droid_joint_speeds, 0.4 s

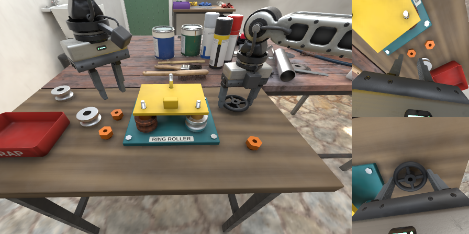R joints 104 40 -99 91 -79 90 -136, 485 -187 824, 0 0 -100, 11 -99 0, 83. L joints 128 36 -115 99 -60 85 98, 435 160 900, 0 0 -100, -69 72 0, 38. Torso joints 221. Base. Head 0 43. Camera 123 0 1100, 73 0 -68, 0 -100 0

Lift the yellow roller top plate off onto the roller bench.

[-0.02, 0.00, -0.01, 0.00, -0.02, -0.02, 0.00, 0.34, -0.03, -0.04, 0.17, -0.05, 0.01, 0.13, -0.65, 0.66, 0.000, 0.000, 0.000, 0.000, 0.00, 0.00]
